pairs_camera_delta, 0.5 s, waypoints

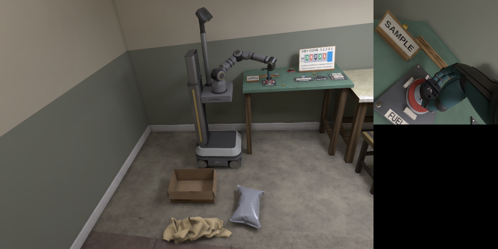R 768 -437 2199, 16 84 52, 22 -54 81, 42, tips 13 12 104, 20 67 105, 5 67 105. Base. Camera 948, -16 -84 -52

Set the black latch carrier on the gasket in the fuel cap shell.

position x=+2 y=+9 z=+5 grip=-15 thumb thumb_x=+1 thumb_y=+13 thumb_z=-2 index index_x=-1 index_y=-7 index_z=-1 middle middle_x=+0 middle_y=-6 middle_z=-1 | base forward=+0 left=+1 turn_left=+0.0
